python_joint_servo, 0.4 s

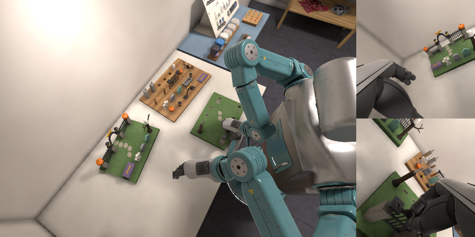R joints 133 2 -114 131 95 -95 152, 354 -97 114, -10 -20 -97, 82 -58 3, 0, tips 14 39 125, 21 52 126, 4 55 125. L joints 136 38 -93 106 86 -86 68, 535 142 322, 0 0 -100, -100 0 0, 96, tips 15 12 123, 21 -106 124, 4 -106 125. Torso joints 203. Base. Camera 576 255 941, 2 -45 -89, -100 0 -2
right.servo_j([2.320, 0.032, -1.987, 2.286, 1.654, -1.654, 2.654])
right.gripper.move(0.000)
right.move_thumb(0.014, 0.039, 0.125)
right.move_index(0.021, 0.052, 0.126)
right.move_middle(0.004, 0.055, 0.125)
left.servo_j([2.378, 0.667, -1.628, 1.855, 1.495, -1.493, 1.193])
left.gripper.move(0.096)
left.move_thumb(0.015, 0.012, 0.123)
left.move_index(0.021, -0.106, 0.124)
left.move_middle(0.004, -0.106, 0.125)
torso.move(0.203)
base.move(0.000, 0.000, 0.000)

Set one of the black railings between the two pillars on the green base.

right.servo_j([2.299, 0.018, -2.009, 2.285, 1.631, -1.645, 2.674])
right.move_thumb(0.016, 0.051, 0.121)
right.move_index(0.020, 0.043, 0.122)
right.move_middle(0.004, 0.052, 0.124)
